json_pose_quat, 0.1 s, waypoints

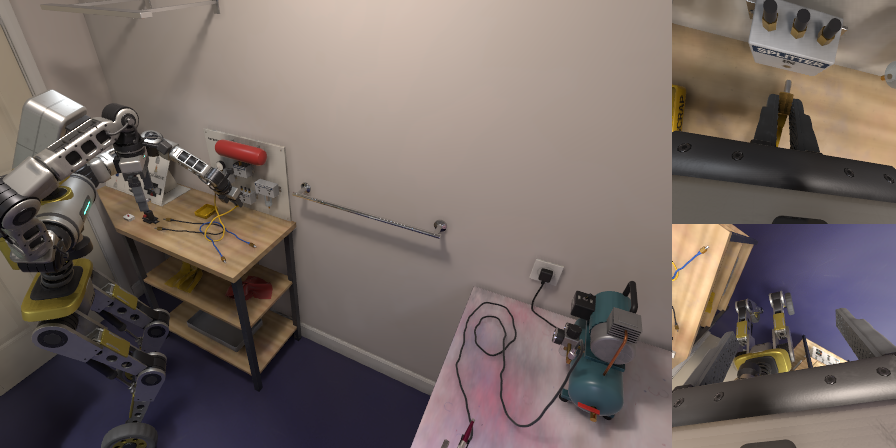R 342 -214 1258, 0 0 -100, 0 -100 0, 110. L 568 336 861, 35 35 -87, 70 -71 0, 14. Base. Camera 580 -1217 1784, 22 79 -57, 96 -28 -1
{"right": {"position": [0.342, -0.214, 1.258], "rotation": [0.000, -1.000, 0.001, 0.000], "gripper": 0.110}, "left": {"position": [0.568, 0.336, 0.861], "rotation": [0.097, -0.895, -0.367, -0.234], "gripper": 0.014}, "base": [0.000, 0.000, 0.000]}

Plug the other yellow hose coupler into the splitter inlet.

{"left": {"position": [0.570, 0.345, 0.862], "rotation": [0.097, -0.895, -0.368, -0.234], "gripper": 0.000}, "base": [0.000, 0.000, 0.001]}
